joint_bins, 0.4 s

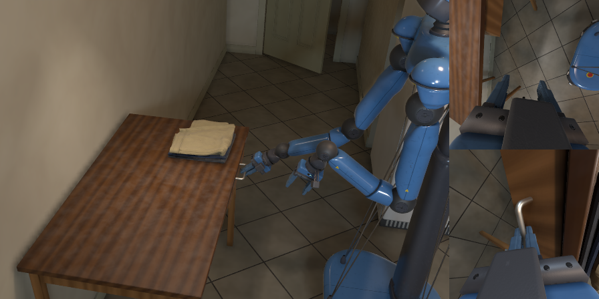R joints -1 17 52 -4 -20 -86, 674 -211 713, 76 -1 -65, 65 0 76, 11. L joints -8 -7 131 7 -99 -81, 437 134 916, 38 -18 -91, -92 0 -39, 60. Torso joints 676. Base. Camera 495 1669 2041, 12 -83 -54, -99 -16 3

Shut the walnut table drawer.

128 122 139 126 123 129 21 128 127 129 128 128 128 164 128 128 128 128
